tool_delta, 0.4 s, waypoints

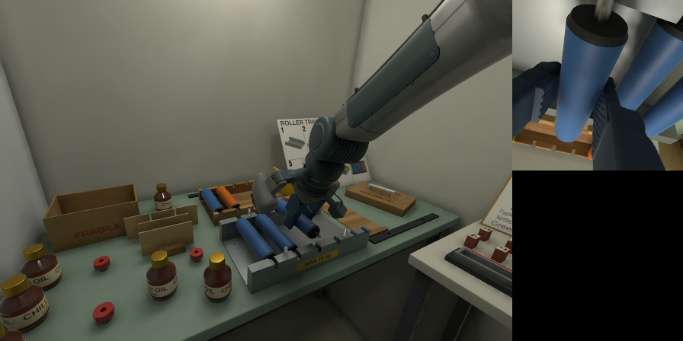R 92 306 480, -20 90 39, -89 0 -45, 33. Base. Camera 377, 1 34 94, 100 -3 0

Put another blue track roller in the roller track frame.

R507500515500499500492
